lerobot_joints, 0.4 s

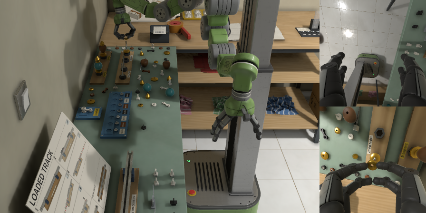R joints 32 33 13 57 120 150 76, 507 -459 107, -13 11 -98, 98 18 -11, 17, tips 18 -17 131, 18 15 131, -18 8 127, -18 -9 127. L joints 94 -31 93 55 111 158 -160, 54 564 210, 0 0 -100, 100 7 0, 126, tips 18 74 147, 18 -74 147, -18 -74 147, -18 74 147. Torso joints 743. Base. Camera 305 1602 1016, 0 -83 -56, -100 0 -1
{"right_j1.pos": 32.2, "right_j2.pos": 33.0, "right_j3.pos": 13.4, "right_j4.pos": 57.3, "right_j5.pos": 119.6, "right_j6.pos": 150.0, "right_j7.pos": 76.3, "right_grip.pos": 13, "right_thumb_x.pos": 17.7, "right_thumb_y.pos": -17.2, "right_thumb_z.pos": 130.8, "right_index_x.pos": 18.4, "right_index_y.pos": 15.4, "right_index_z.pos": 131.2, "right_middle_x.pos": -18.4, "right_middle_y.pos": 7.9, "right_middle_z.pos": 127.2, "right_ring_x.pos": -18.4, "right_ring_y.pos": -8.7, "right_ring_z.pos": 126.6, "left_j1.pos": 94.4, "left_j2.pos": -30.9, "left_j3.pos": 92.6, "left_j4.pos": 54.8, "left_j5.pos": 111.1, "left_j6.pos": 158.5, "left_j7.pos": -159.7, "left_grip.pos": 100, "left_thumb_x.pos": 18.4, "left_thumb_y.pos": 74.0, "left_thumb_z.pos": 146.6, "left_index_x.pos": 18.4, "left_index_y.pos": -74.1, "left_index_z.pos": 146.5, "left_middle_x.pos": -18.4, "left_middle_y.pos": -74.1, "left_middle_z.pos": 146.5, "left_ring_x.pos": -18.4, "left_ring_y.pos": 74.1, "left_ring_z.pos": 146.5, "t1.pos": 743.1, "forward.pos": 0.0, "left.pos": 0.0, "turn_left.pos": 0.0}

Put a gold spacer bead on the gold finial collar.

{"right_j1.pos": 32.1, "right_j2.pos": 34.3, "right_j3.pos": 9.0, "right_j4.pos": 57.6, "right_j5.pos": 124.6, "right_j6.pos": 143.7, "right_j7.pos": 81.3, "right_grip.pos": 1, "right_thumb_x.pos": 18.0, "right_thumb_y.pos": -10.1, "right_thumb_z.pos": 126.3, "right_index_x.pos": 18.4, "right_index_y.pos": 6.4, "right_index_z.pos": 126.6, "right_middle_x.pos": -18.4, "right_middle_y.pos": 7.6, "right_middle_z.pos": 127.0, "right_ring_x.pos": -18.4, "right_ring_y.pos": -8.9, "right_ring_z.pos": 126.9, "left_j1.pos": 94.4, "left_j2.pos": -30.8, "left_j3.pos": 92.6, "left_j4.pos": 54.8, "left_j5.pos": 111.1, "left_j6.pos": 158.5, "left_j7.pos": -159.7, "left_grip.pos": 100, "left_thumb_x.pos": 18.4, "left_thumb_y.pos": 74.0, "left_thumb_z.pos": 146.6, "left_index_x.pos": 18.4, "left_index_y.pos": -74.1, "left_index_z.pos": 146.5, "left_middle_x.pos": -18.4, "left_middle_y.pos": -74.1, "left_middle_z.pos": 146.5, "left_ring_x.pos": -18.4, "left_ring_y.pos": 74.1, "left_ring_z.pos": 146.5, "t1.pos": 743.1, "forward.pos": 0.0, "left.pos": 0.0, "turn_left.pos": 0.0}
